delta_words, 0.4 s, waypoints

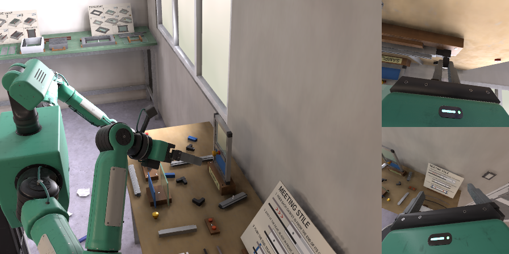R -26 618 906, 75 54 38, 61 -36 -70, 110. L -275 1186 1883, 72 66 21, -27 -1 96, 14. Base. Camera 1253, 0 50 87, 100 1 0

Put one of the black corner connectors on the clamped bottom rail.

R right 0 L right 6 down 2 near 19 tipaway 0 close 14 B500500500
